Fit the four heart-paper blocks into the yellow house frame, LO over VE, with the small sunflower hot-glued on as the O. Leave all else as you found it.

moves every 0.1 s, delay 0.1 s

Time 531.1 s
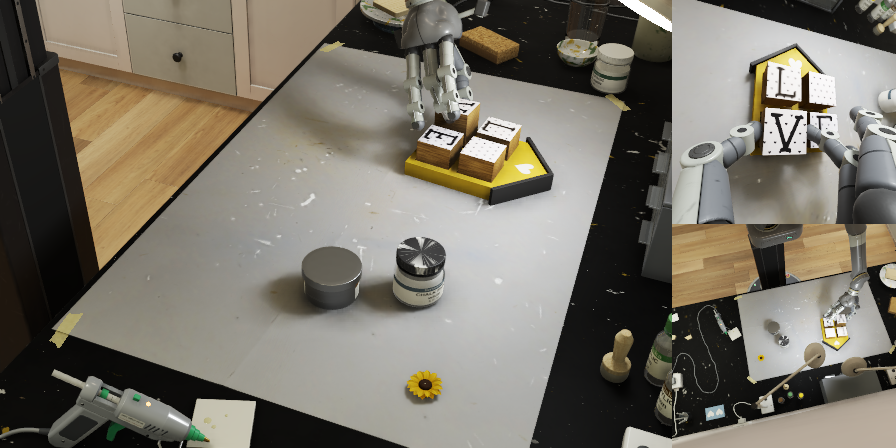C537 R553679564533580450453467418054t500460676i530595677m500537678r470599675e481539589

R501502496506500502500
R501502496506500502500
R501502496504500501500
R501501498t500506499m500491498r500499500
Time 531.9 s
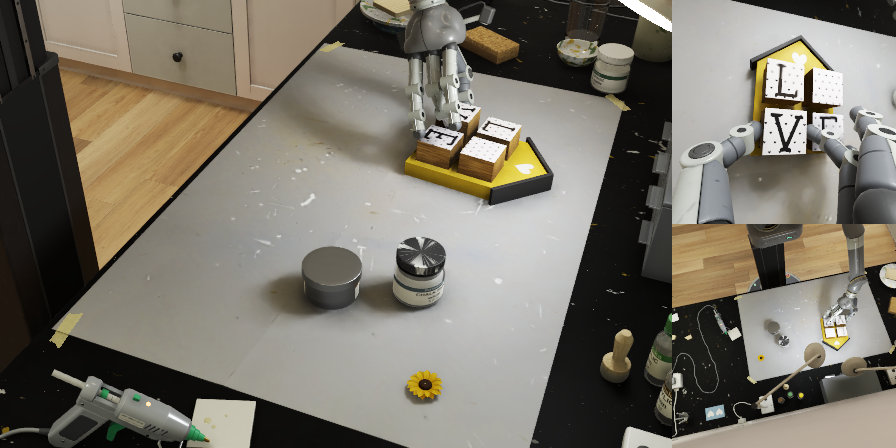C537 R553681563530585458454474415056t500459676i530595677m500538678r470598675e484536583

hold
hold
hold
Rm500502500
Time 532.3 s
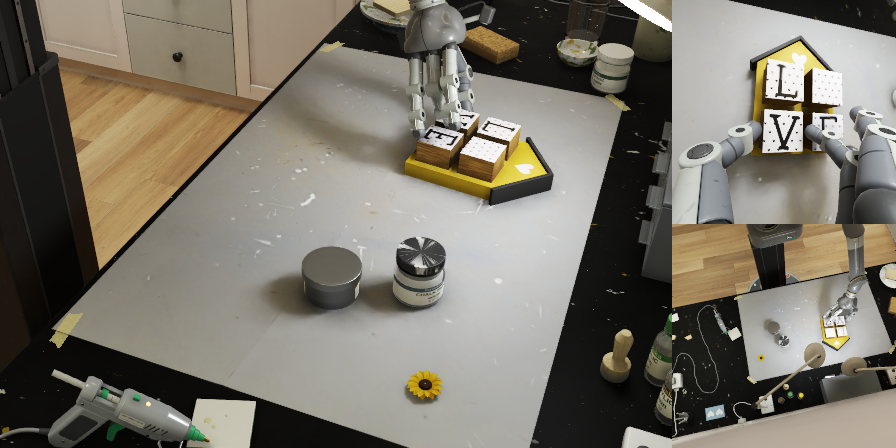C537 R553681563530585458454474415059t500457676i530595677m500539678r470599675e484536583

R500497500
R500493500m500502500
R500487500i500509496r500507496e496490501
R500484500i500517491r500514491
R500487500i500517490r500515491
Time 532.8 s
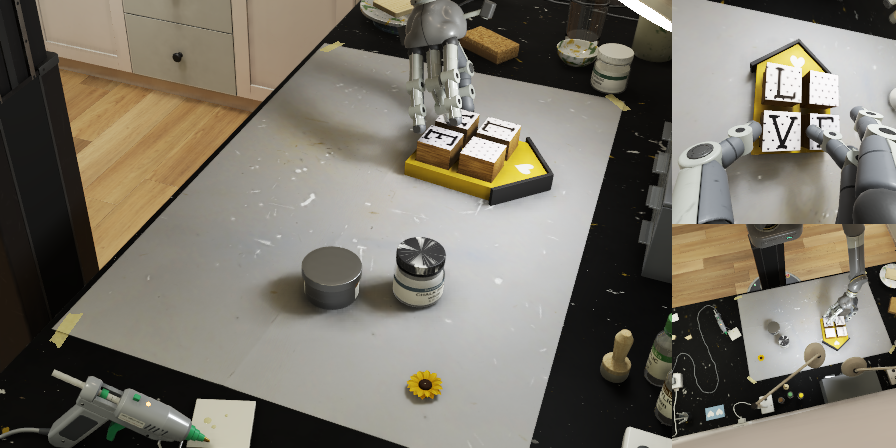C537 R553678563530585458454474415060t500457676i530597676m500541678r470600674e483533583

R500491499i500513491r500515490
R500496499i500511491r500512490
Ri500511491r500507494
Rr500505496
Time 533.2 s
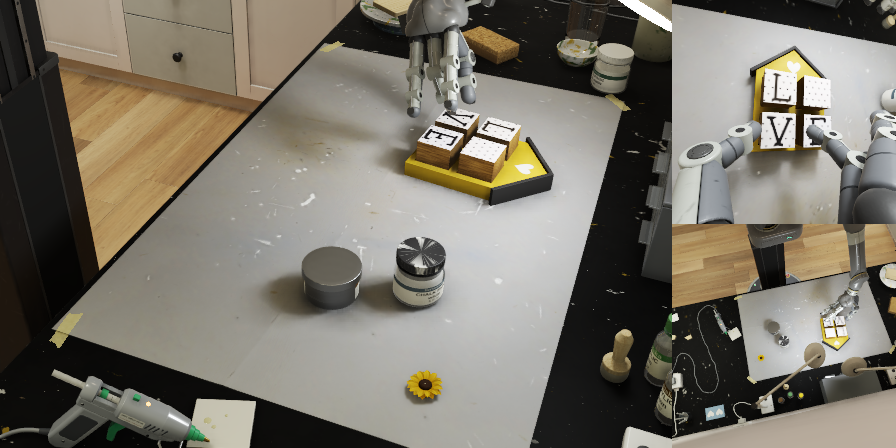C537 R553673563530585458454474415061t500457676i530616664m500541678r470619662e482530582

Ri500505496
Rr500505496
hold
hold
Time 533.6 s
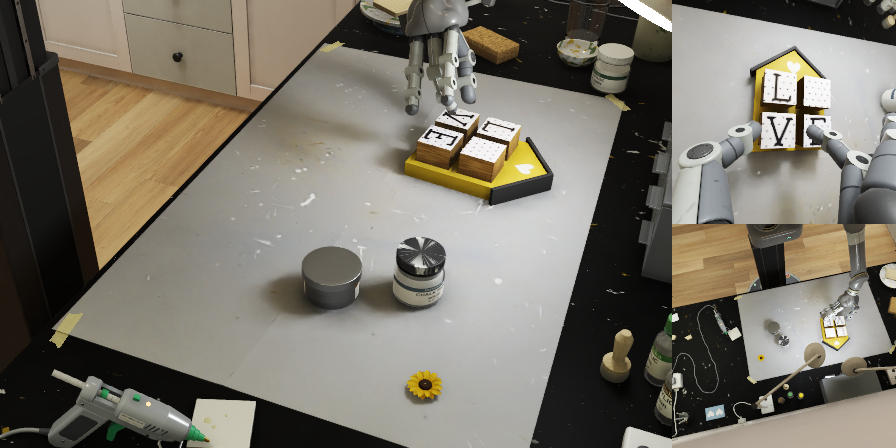C537 R553673563530585458454474415061t500457676i530624657m500541678r470623658e482530582

Rt500497501i500499501m500502501r500499500
Rt500485504i500491507m500514503r500492506
Rt500467504i500479515m500526503r500483512
Rt500458500i500472517m500540500r500477513
Ri500476513m500535497r500485508
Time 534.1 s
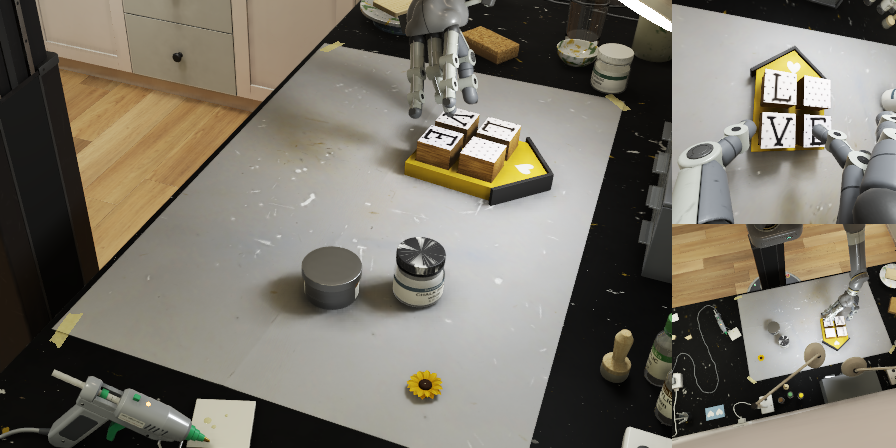C537 R553673563530585458454474415089t500443680i530615665m500555681r470610669e482530582

Ri500485507
Rt500488496r500494502
Rm500503499
Rt500496498
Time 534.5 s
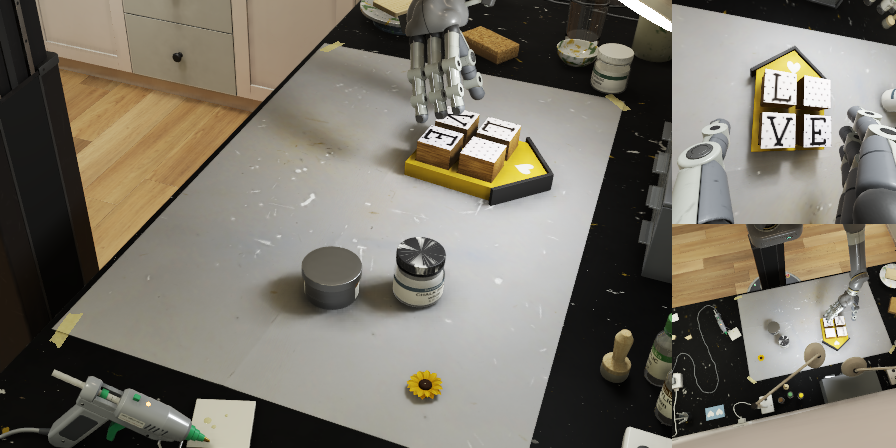C537 R553673563530585458454474415152t500412678i530591677m500589678r470594677e482530582

R500498500
R500494500
R499493500t500499500
Re504495490
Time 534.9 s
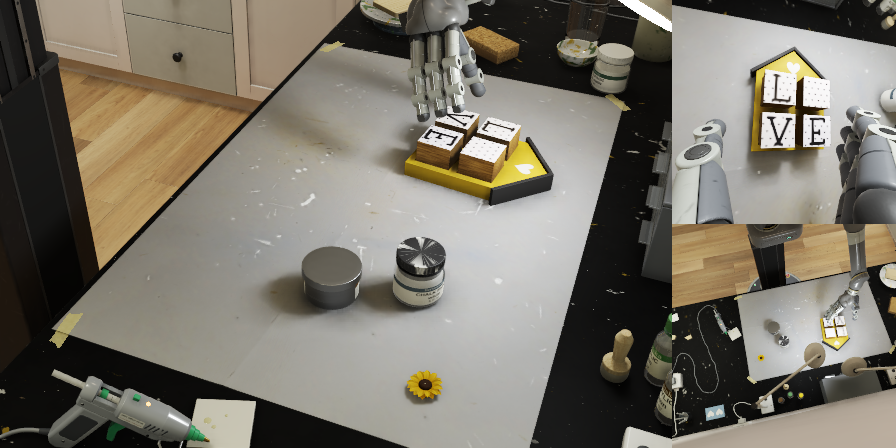C537 R553672563530585458454474415152t500408676i530591678m500590678r470591678e482529582

Re509497483
Re509498482
Re509499482
R499495497t500509500i500491500m500492500r500491500e506494483
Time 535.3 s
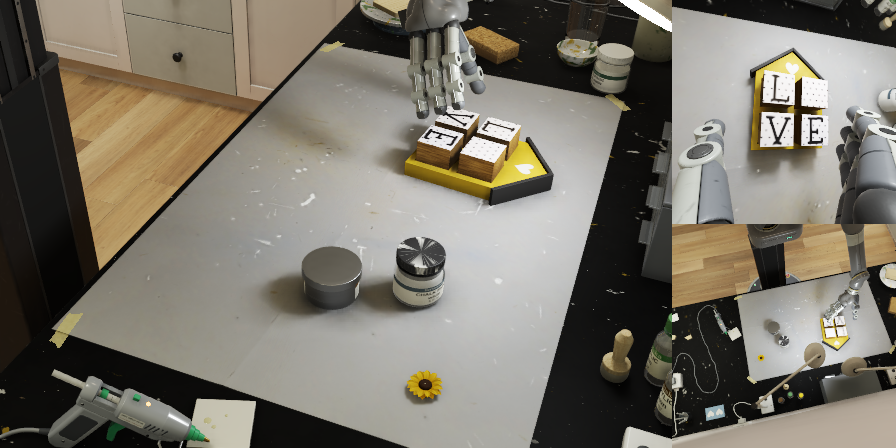C537 R553671563530585457454474415152t500407676i530591678m500590678r470591678e485527576

R497486492500501499500t500512500i500487500m500488500r500488500e501487487
R492482485499503498500t500511500i500488500m500489500r500490500e495482493
R486483475497505497500t500508499i500489500m500490499r500490499
R481488466496507497500t500507499i500488500m500489499r500490499
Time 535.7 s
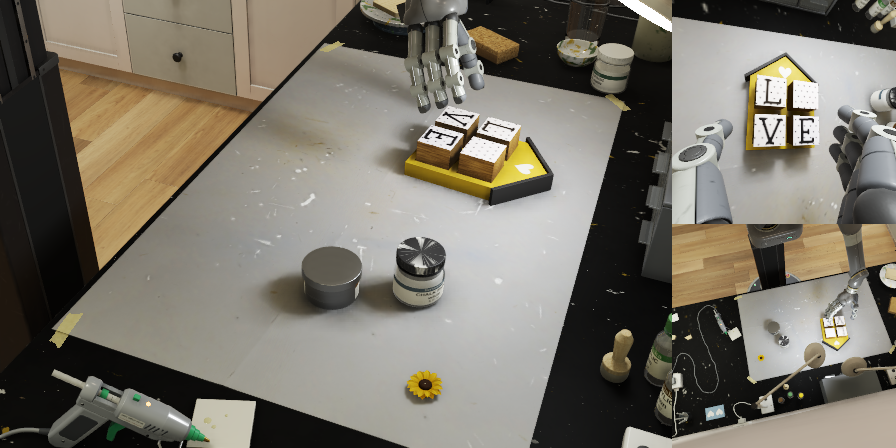C537 R552666559531585456452474416137t500418677i530578678m500578679r470579679e485522570

R477492461496508497500t500507500i500488500m500489500r500490500
R475495457496508496500t500507500i500488500m500488500r500488500
R474497456495508496500t500508500i500488500m500487500r500488500
R473498456495509496500t500508500i500488500m500488500r500489500
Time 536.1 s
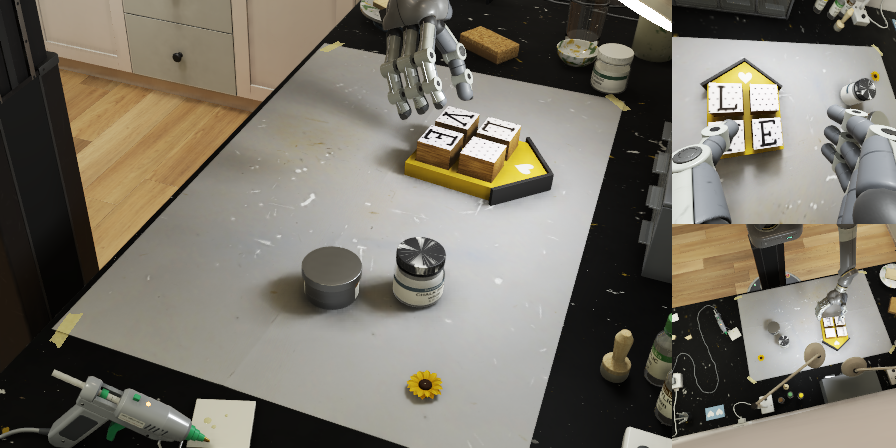C537 R542662542530580449442473424115t500426676i530563678m500565678r470566678e481517572

R473499457495509496500t500509499i500489500m500489500r500488500
R472500457494509497500t500509499i500495500m500495500r500495500
R470500457494509497500t500510500i500496500m500496500r500495500
R470500458494508497500t500511500i500498500r500497500
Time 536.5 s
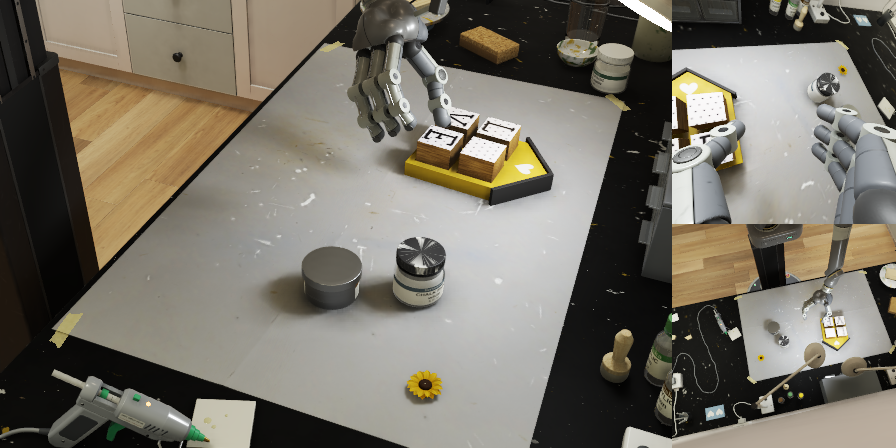C537 R530662522527574439430472434092t500436676i530551678m500551678r470552678e479518577

R470501458494508497500t500501500i500499500m500499500r500499500e499516515
R469502459494509498500t500502500i500497500m500497500r500497500e501520515
R469501459494509498500t500503500i500499500m500499500r500498500e503521511
R468502460494508498500t500505500e504523509
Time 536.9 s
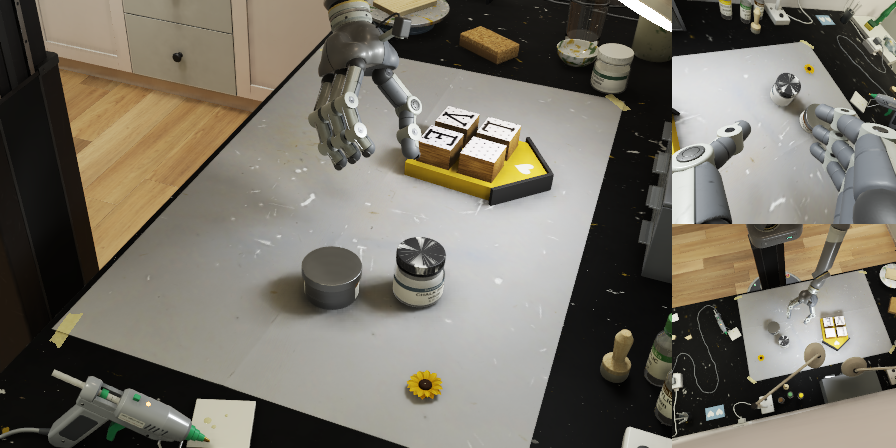C537 R517662503522568430421470446084t500442676i530549678m500550678r470550678e479525583

R467503460494508498500t500505500i500501500
R467502460494508498500t500501500i500501500m500499500
R467503461494508499500t500503500i500498500m500498500r500498500
R467504462494508499500t500501500i500499500m500499500r500499500
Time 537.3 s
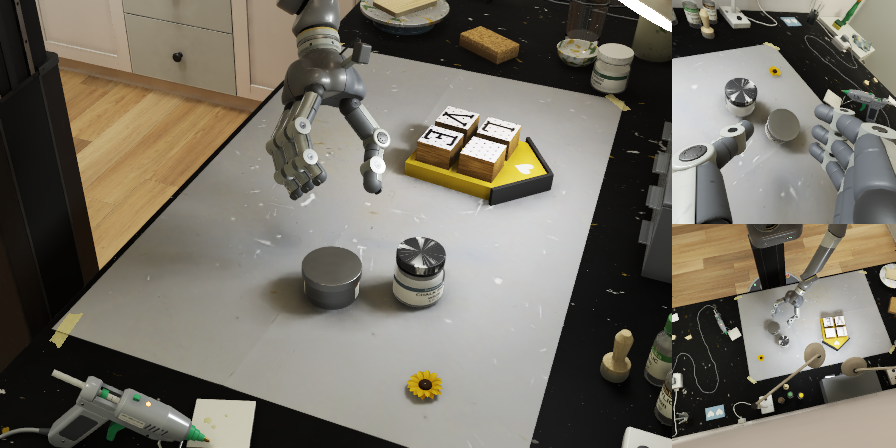C537 R502663484515561422414469459079t500447676i530549678m500549678r470549678e481536587

R466504462494508499500t500505500i500498500m500498500r500498500
R465504463494508499500t500501500i500501500m500501500r500501500
R465504463494508499500t500501500
R465505464494507500500e513530486
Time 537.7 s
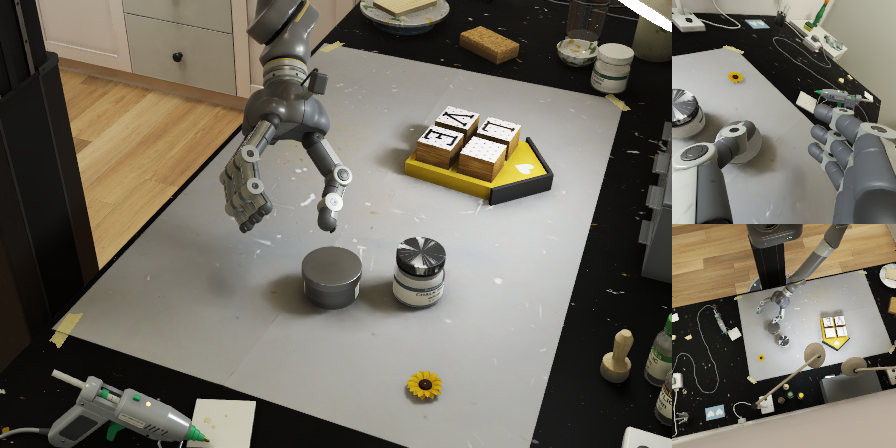C537 R487665467506553415409468473075t500449676i530547678m500548678r470548678e485550587

R464505465494507500500i500501500
R463505465495508500500
R464506465495508501500
R464507465494507501500
